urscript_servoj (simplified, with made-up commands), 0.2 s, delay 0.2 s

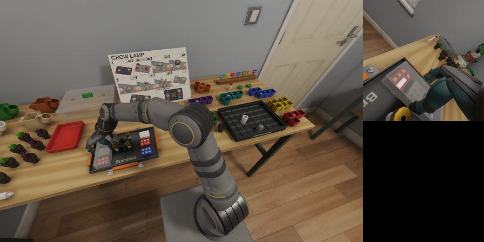R joints -15 31 32 86 18 43 -62, 397 390 32, 0 1 -100, -1 100 1, 52, tips 12 6 105, 18 70 105, 3 71 105. Torso joints 399. Base. Camera 15 137 550, 65 -18 -74, -26 -96 0
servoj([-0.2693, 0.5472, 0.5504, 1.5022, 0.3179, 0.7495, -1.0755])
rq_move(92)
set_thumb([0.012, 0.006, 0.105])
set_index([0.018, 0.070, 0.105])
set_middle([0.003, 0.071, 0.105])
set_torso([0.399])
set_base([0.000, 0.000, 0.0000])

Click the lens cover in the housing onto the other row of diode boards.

servoj([-0.2696, 0.5814, 0.5494, 1.5186, 0.3153, 0.7133, -1.0959])
rq_move(139)
set_thumb([0.014, 0.044, 0.095])
set_index([0.017, 0.047, 0.100])
set_middle([0.003, 0.057, 0.102])
set_torso([0.398])
set_base([0.000, 0.000, 0.0004])
